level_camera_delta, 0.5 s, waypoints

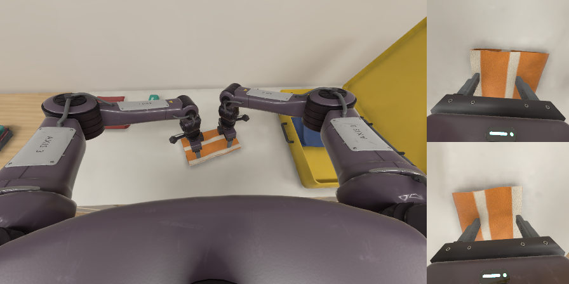R 66 653 391, 1 100 -3, 34 -3 -94, 81. L -90 660 335, 1 100 -4, -33 4 94, 81. Base. Head -3 60. Camera 704, 0 87 50, 100 0 0

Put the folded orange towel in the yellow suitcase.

R497509510500500500495 L495507513500500500495 B500500500
